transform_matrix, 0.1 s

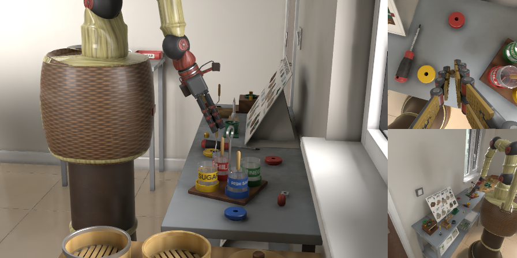R 428 -213 135, 44 10 -89, 24 -97 0, 8. Camera 472 -1832 603, -7 96 -29, 100 7 1
matrix: 0.866 0.240 0.440 0.428 0.216 -0.971 0.104 -0.213 0.452 0.005 -0.892 0.135; gripper: 0.008

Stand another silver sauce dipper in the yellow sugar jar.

matrix: 0.883 0.140 0.448 0.413 0.127 -0.990 0.060 -0.245 0.452 0.004 -0.892 0.168; gripper: 0.000
